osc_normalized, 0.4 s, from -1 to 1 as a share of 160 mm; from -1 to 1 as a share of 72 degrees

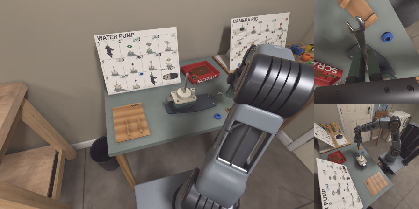R 406 -300 110, 5 9 -99, -86 51 1, 10. Base. Head -14 49. Camera 16 147 590, 64 -16 -75, -25 -97 0

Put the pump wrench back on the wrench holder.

[-0.139, -0.254, -0.340, 0.026, -0.006, 0.355, 1.00, 0.000, 0.000, 0.000, 0.000, 0.000]
